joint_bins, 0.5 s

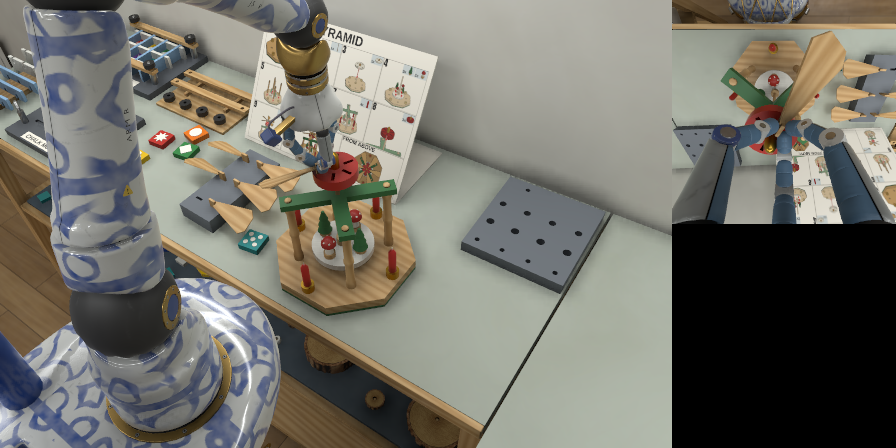R joints -29 15 -25 116 11 48 -62, 457 61 254, 5 4 -100, 50 86 6, 7, tips 0 -15 146, 9 6 146, -7 5 146. Torso joints 566. Base. Camera -89 -444 879, 52 46 -72, 60 -80 -8

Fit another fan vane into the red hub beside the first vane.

127 121 127 123 123 139 132 17 128 128 128 130 129 128 125 130 128 128 128 128 128
